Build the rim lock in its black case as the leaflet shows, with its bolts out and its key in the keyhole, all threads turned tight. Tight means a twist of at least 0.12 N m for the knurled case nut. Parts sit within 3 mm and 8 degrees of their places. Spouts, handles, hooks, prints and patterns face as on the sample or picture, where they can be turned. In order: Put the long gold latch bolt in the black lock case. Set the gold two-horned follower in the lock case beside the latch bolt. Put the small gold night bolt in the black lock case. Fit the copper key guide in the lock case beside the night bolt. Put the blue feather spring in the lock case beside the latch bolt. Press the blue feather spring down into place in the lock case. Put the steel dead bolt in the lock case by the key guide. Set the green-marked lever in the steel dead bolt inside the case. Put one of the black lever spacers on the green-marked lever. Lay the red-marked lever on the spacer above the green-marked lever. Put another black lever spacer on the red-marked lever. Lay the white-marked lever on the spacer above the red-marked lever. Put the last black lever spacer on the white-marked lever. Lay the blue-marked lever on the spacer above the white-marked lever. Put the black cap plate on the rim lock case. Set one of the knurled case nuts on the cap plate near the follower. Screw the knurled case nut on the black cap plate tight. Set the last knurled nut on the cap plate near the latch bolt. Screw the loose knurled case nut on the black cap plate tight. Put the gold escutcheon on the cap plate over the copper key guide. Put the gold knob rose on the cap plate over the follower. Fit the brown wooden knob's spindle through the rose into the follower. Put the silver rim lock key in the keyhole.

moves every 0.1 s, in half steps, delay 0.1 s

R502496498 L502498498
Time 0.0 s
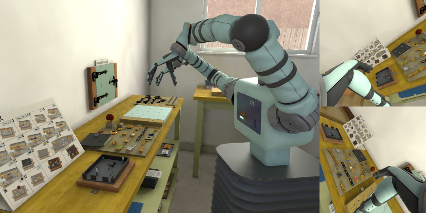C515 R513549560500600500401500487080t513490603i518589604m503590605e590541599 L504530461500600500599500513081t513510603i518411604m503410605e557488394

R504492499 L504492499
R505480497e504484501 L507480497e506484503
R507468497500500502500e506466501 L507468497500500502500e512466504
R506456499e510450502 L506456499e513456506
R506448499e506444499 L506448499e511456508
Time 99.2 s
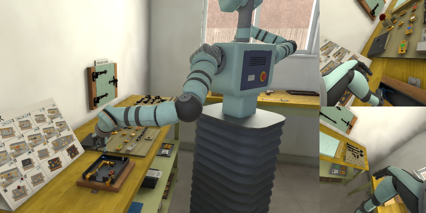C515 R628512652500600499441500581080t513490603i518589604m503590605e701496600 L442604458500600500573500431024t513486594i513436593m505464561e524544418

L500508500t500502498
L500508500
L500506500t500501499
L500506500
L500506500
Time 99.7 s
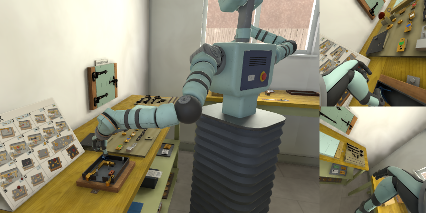C515 R628512652500600499441500581080t513490603i518589604m503590605e701496600 L442607458500600500573500431027t513488591i513433591m505464562e524545419

L500504502
L500504502
L500504500
hold
L500502500
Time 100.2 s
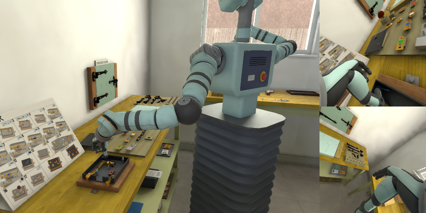C515 R628512652500600499441500581080t513490603i518589604m503590605e701496600 L442609458500600500573500431027t513488591i513433591m505464562e524547420

hold
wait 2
L500504500
L500506500
L500510500
L498512498t501501500
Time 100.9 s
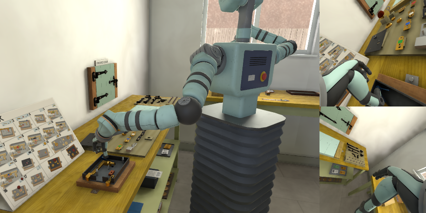C515 R628512652500600499441500581080t513490603i518589604m503590605e701496600 L442609458500600500573500431026t513487590i513433591m505464562e524547420

L498514498
L498516500t501502501
L498516500
L498518498t502503501
hold
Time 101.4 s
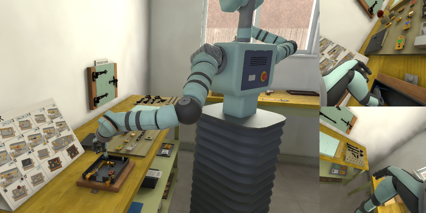C515 R629512653500600499441500581080t513490603i518589604m503590605e701496600 L442609458500600500573499431026t512487590i513433591m505464562e523547420

hold
L498520500t502504501
L498522500
L498526498t503504502
L498528498
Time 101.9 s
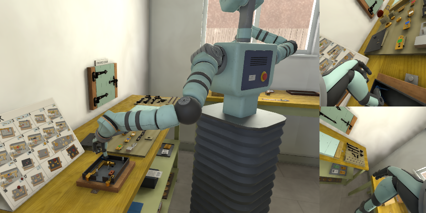C515 R629512653500600499441500581080t513490603i518589604m503590605e701496600 L442609458501600499573499431026t512487590i513433591m505464562e523547420

L498530498t503504502
L498530498
Lt503504502
hold
Lt503505502
hold
L499524496
L498516498
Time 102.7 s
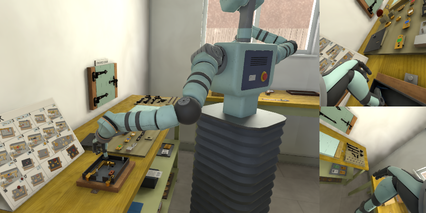C515 R629512653500600499441500581080t513490603i518589604m503590605e701496600 L442610458501600499572499431027t513488590i513433591m505464562e523548421

L500504498
L500488500
L502472502
L503466505t499500500
L503472505t498497499
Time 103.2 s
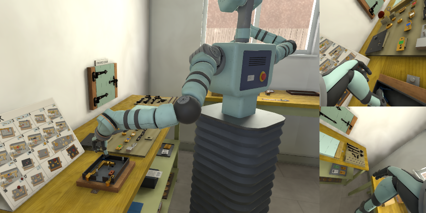C515 R627512652500600500441500581080t513490603i518589604m503590605e701496600 L442607458501600500573499431031t516492592i513433591m505464562e524545419

L501484504
L500494502500502500500
hold
hold
hold
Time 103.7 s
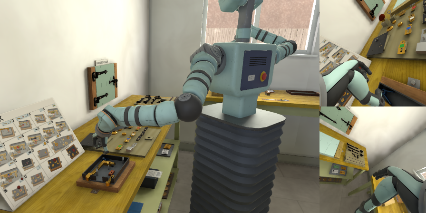C515 R628512652500600499441500581080t513490603i518589604m503590605e701496600 L442604459500600500572500431028t514489591i513433591m505464562e524544418

hold
L505486505500498500500t500494499i500505500
L512476512500496500500t500493499i501506499m500500499
L527478531500490500500t500498499i500502500m500500501
L545484548500482500500t500498499i501503499m499500500e532502491
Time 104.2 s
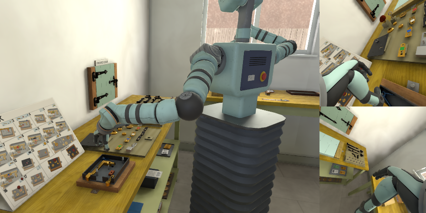C515 R628512652500600500441500581080t513490603i518589604m503590605e701496600 L444601461500600500574500433021t514484590i514438591m505464562e524542417

L556490562502472502500t501490497i502511496m500500498e546528502
L563496569502464502500t500499500i500501500m500499500e554552515
L565504572502460502500t501495499i501506499m500500499e557572532
L563510569502460502500t500504502i499494503m500500501e559584548
L553518560502466502500t500503501m500500501e554578556
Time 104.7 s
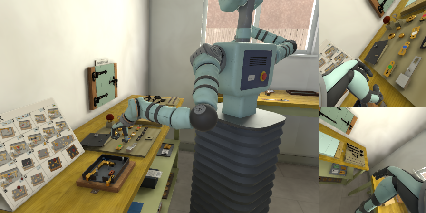C515 R628512652500600500441500581080t513490603i518589604m503590605e701496600 L459601476498600501589502454015t514480589i514442590m505463561e537552420

L542526550502476502500e544562554
L525528531500486500500
L510524512
L502514502
hold
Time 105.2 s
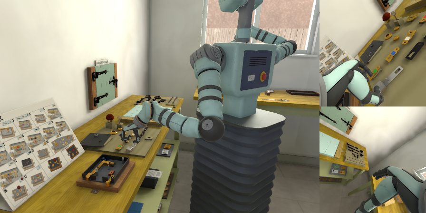C515 R628512653500600499441500581080t513490603i518589604m503590605e701496600 L469607488497600501596503473019t514483590i514438592m505463562e547566431

hold
hold
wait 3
L496500497
hold
L498498500
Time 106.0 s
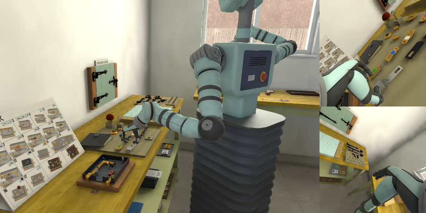C515 R628512652500600499441500581080t513490603i518589604m503590605e701496600 L469608487497600501596503473019t514483590i514438592m505463562e547566431

hold
hold
L500512500
L500526500
L500530500
L500528500
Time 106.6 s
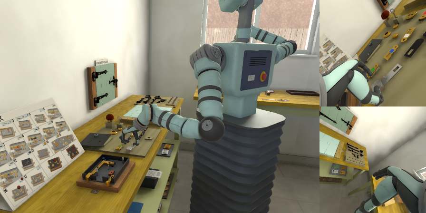C515 R628512652500600499441500581080t513490603i518589604m503590605e701496600 L469610487497600501596503473019t514483590i514438592m505463562e548567432

L500516500
hold
L498498500
hold
Lt500497500i500503500
Lt500495500i500505500
Li500505500
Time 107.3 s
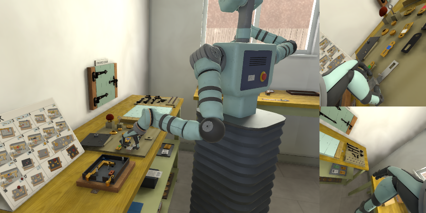C515 R628512652500600499441500581080t513490603i518589604m503590605e701496600 L469615487497600501596503473019t514483590i514438592m505463562e548568433

Lt500499500i501505500
Lt500503500i501505500
Li501505500
Lt500500499i500502499
Lt501494498i501504497m500500498
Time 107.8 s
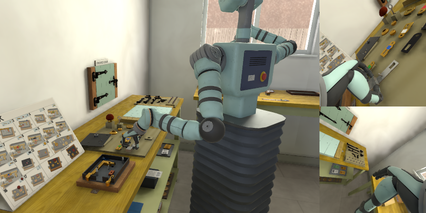C515 R628512652500600499441500581080t513490603i518589604m503590605e701496600 L469615487497600501596503473014t514480591i515445592m505463562e548568433

Lt501489497i501507495m500500497
Lt501489497i502509495
Lt501490497i502511495m500500497
Lm500500497
hold
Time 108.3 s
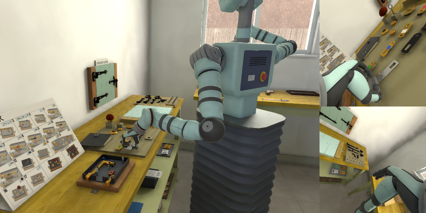C515 R628512652500600499441500581080t513490603i518589604m503590605e701496600 L469615487497600501596503473011t514478590i515446591m505463560e548568433

Lm500500497
hold
hold
L500490500t500491496m500500498
L499480496
L494464485
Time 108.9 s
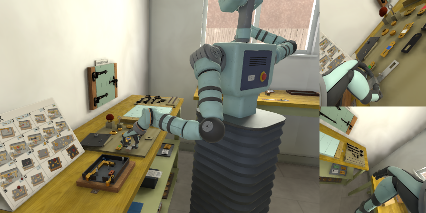C515 R628512652500600499441500581080t513490603i518589604m503590605e701496600 L469614487497600501596503473010t515478591i516446592m505463555e548568433

L491454470500498500500m500499498
L485452445
L479456421500498500500
L475466409502496500500
L475476405
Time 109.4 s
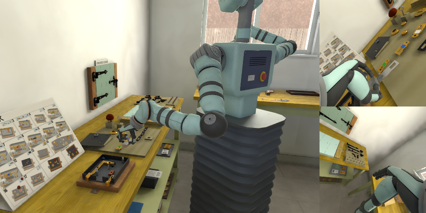C515 R628512653500600499441500581080t513490603i518589604m503590605e701496600 L466604478497600501596503474011t514477591i516446592m505462553e547559424

L474482404500496502500
L474486404498496502500
L474490404498496500500
L474494402500496500500e501468484
L474500402500496502500e506502501
